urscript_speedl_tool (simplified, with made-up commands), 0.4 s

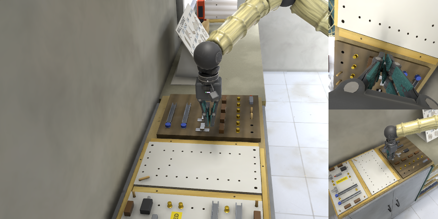R 98 670 1022, 1 100 0, -98 1 18, 6. Base. Camera 777, -4 52 85, 100 9 0

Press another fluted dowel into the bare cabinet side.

speedl(in_tool([0.089, 0.215, 0.000, 0.00, 0.00, 0.00]), a=5)
rq_move(255)
set_base([0.000, 0.000, 0.000])
